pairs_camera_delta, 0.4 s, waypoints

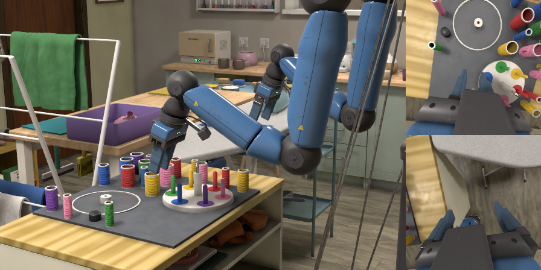R 183 -53 2086, -29 87 40, 51 -22 83, 94. L -110 77 1613, -28 87 40, 50 -22 84, 31. Base. Camera 604, -1 -97 -24

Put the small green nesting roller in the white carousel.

R: position x=-1 y=+0 z=+0 | L: position x=-120 y=+61 z=-69 rotation rx=-0.2 ry=-0.1 rz=+0.2 | base forward=+0 left=+0 turn_left=+0.0
